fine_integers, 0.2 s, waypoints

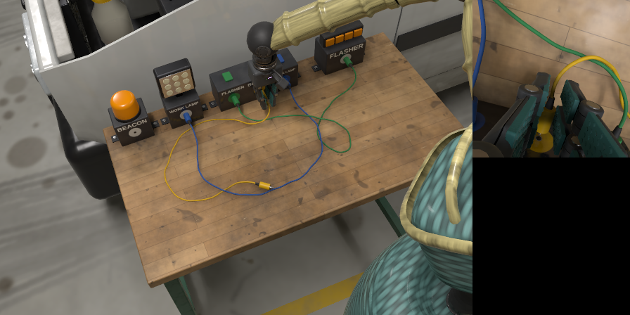R 786 -207 56, 5 -2 -100, 28 96 0, 16. Base. Camera 13 358 1148, 50 -28 -82, -60 -80 -9
78608,-20682,5643,4303,30584,-140,1551,0,0,0

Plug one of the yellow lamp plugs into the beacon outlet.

79208,-20881,5643,4330,30575,-77,6,30,1,-6
